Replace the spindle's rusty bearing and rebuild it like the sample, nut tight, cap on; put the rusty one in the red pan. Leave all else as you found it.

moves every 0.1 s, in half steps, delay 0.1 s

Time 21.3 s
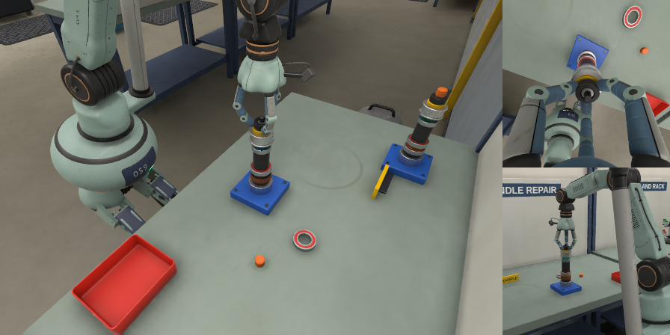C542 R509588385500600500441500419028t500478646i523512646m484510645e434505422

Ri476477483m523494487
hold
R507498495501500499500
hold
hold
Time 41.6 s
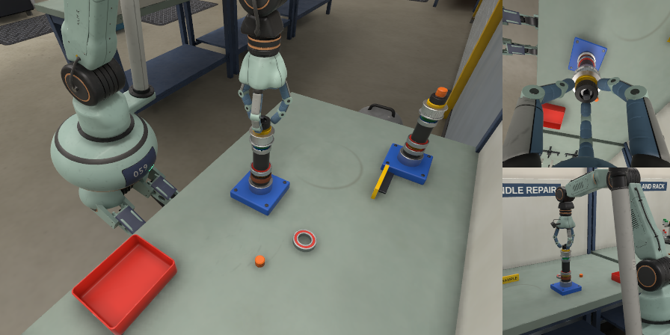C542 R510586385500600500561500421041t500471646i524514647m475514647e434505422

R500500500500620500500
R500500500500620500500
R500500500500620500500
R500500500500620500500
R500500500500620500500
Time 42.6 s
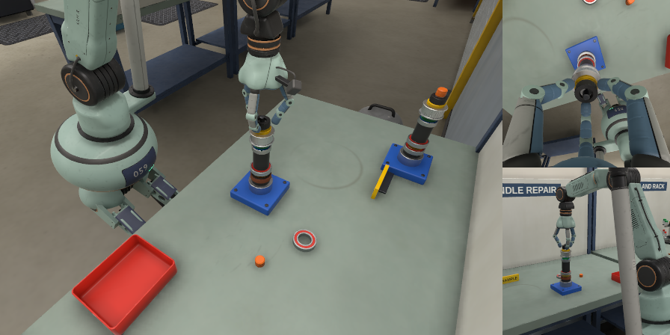C542 R510586385500600500400500501041t500471646i524514647m475514647e434505422

R500500500499526501500
R500500500500504500500
hold
Rt500505500i496498500m505498500
Rt500510500
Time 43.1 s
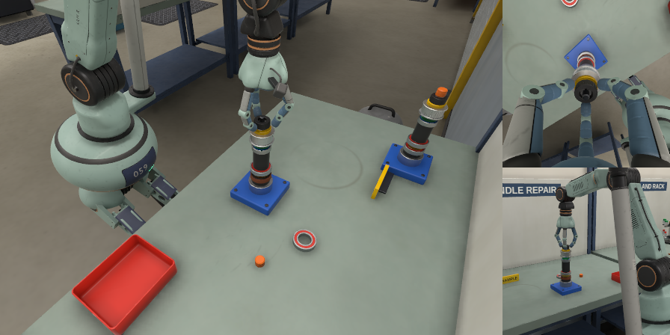C542 R510586385500600500402500522041t500471646i524514647m475514647e434505422

Rt500505500i496498500m505497500
Rt500499500i495497500m505497500
R499502501500492500500t500502499i498499499m503498499
R499502501500450500500t500507497i494496497m507496496
R500500500500406500500t500513496i489494495m512494494
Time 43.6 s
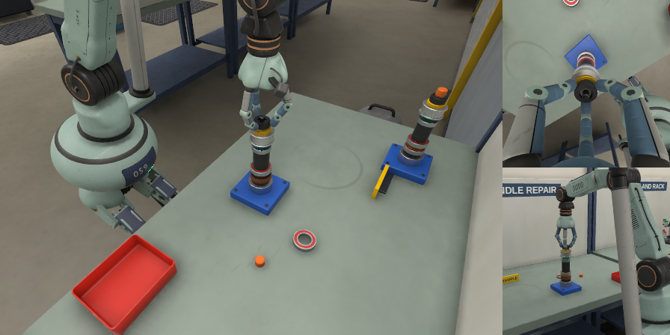C542 R510586385500600500401500515032t500475647i521512647m479511647e434505422

R500500500500384500500t500514495i487492494m515493493
R500500500500380500500
R500500500500380500500i487491493
R500500500500382500500
R500500500501380499500
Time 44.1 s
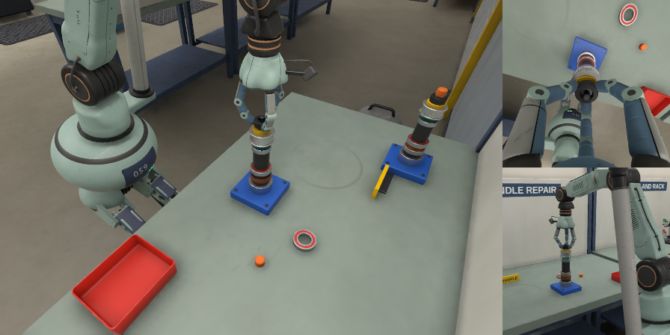C542 R510586385500600500440500420030t500477646i520512646m480511647e434505422

R500498500501380499500
R500498500500380500500
R500500500500380500500
R500500500500382500500
R500500500500380500500i488490494
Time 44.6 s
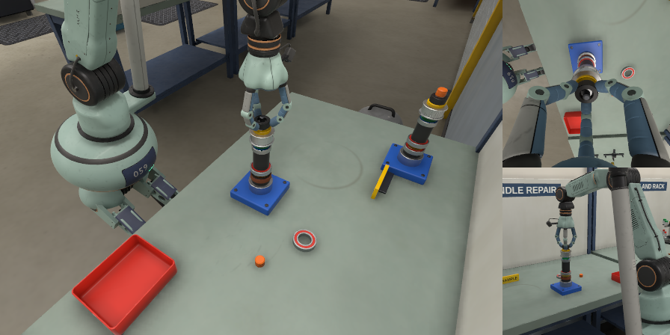C542 R510586385500600500546500411030t500477646i520512646m480512647e434505422

R500500500500380500500
R500500500501382499500
R500500500501382499500
R499500501500380500500
R500500503500380500500
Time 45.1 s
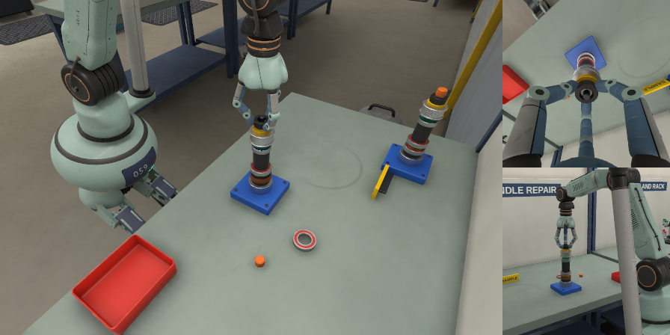C542 R510586384500600500600500502030t500477646i520512646m480512647e434505422

R500500503500380500500
R499500501500382500500
R499500501500380500500
R499500501501380499500
R499500501501382499500
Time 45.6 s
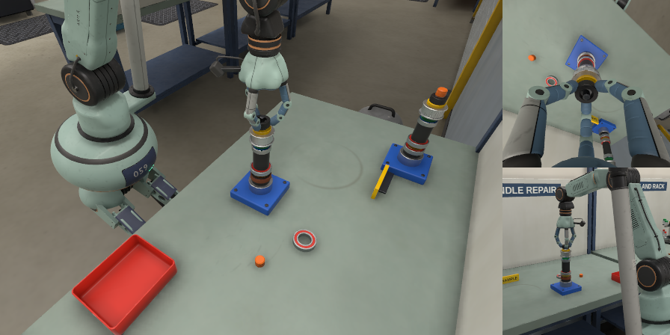C542 R510586385500600500541500591030t500477647i520512646m480511647e434505422

R499500501500380500500
R499500501500380500500
R499500501500380500500
R499500501500388500500
R499500501500430500500
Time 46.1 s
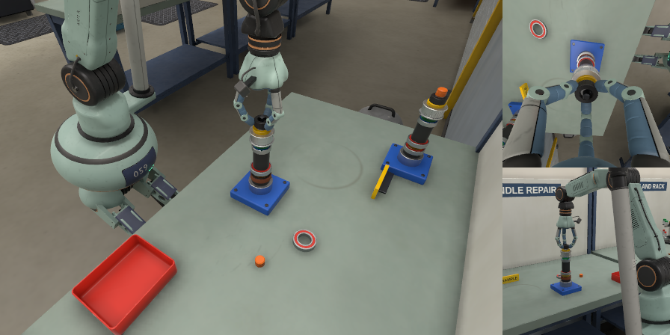C542 R510586385500600500437500577030t500477647i520512646m480511647e434505422

R499500501500476500500
hold
R499500501500500500500
Rt500509497i491492496m510494496
R497500500500508500500t500503499i497497499m503498499
R497500500500522500500t500499500i501501500m499501500
